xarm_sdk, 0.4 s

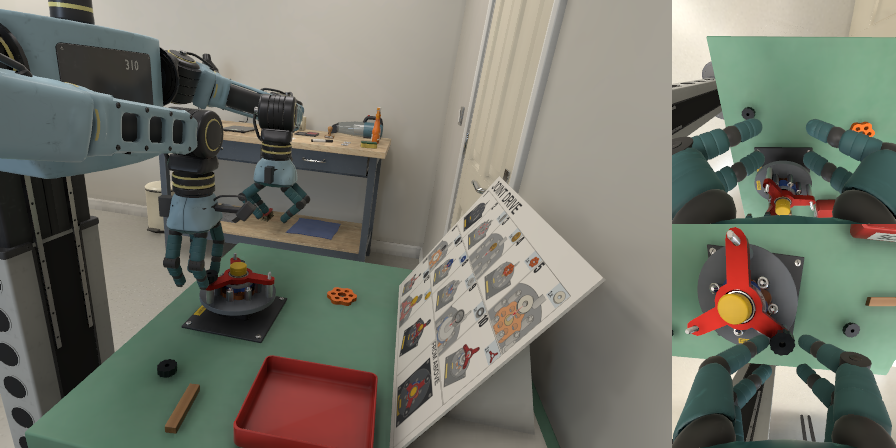R 323 -91 99, 0 0 -100, 18 -98 0, 30, tips 19 -23 131, 19 23 131, -19 22 131, -19 -22 131. L 357 143 118, 0 0 -100, 100 5 0, 38, tips 19 27 112, 19 -27 112, -19 -27 111, -19 27 112. Base. Camera 647 -584 403, -20 92 -34, 97 24 9
right.set_servo_cartesian([323.4, -91.4, 99.2, 179.8, -0.1, 10.1])
right.set_gripper_position(226)
right.move_thumb(18.8, -23.1, 131.4)
right.move_index(18.6, 22.8, 131.1)
right.move_middle(-18.6, 22.0, 131.0)
right.move_ring(-18.6, -21.9, 130.9)
left.set_servo_cartesian([357.3, 143.3, 118.0, -179.8, -0.2, 93.1])
left.set_gripper_position(289)
left.move_thumb(18.5, 27.1, 111.7)
left.move_index(18.6, -27.1, 111.9)
left.move_middle(-18.6, -27.0, 111.5)
left.move_ring(-18.6, 27.5, 111.9)
base.move(0.0, 0.0, 0.0)

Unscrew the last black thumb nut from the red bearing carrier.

right.set_servo_cartesian([329.7, -73.0, 98.8, 179.8, 0.0, -52.3])
right.set_gripper_position(60)
right.move_thumb(18.8, -17.1, 131.4)
right.move_index(18.6, 17.8, 131.1)
right.move_middle(-18.6, 17.0, 131.0)
right.move_ring(-18.6, -16.9, 130.9)
left.set_servo_cartesian([357.3, 143.5, 118.0, -179.8, -0.1, 93.1])
left.set_gripper_position(292)
left.move_thumb(18.5, 27.3, 111.7)
left.move_index(18.6, -27.3, 112.0)
left.move_middle(-18.6, -27.3, 111.6)
left.move_ring(-18.6, 27.2, 112.3)
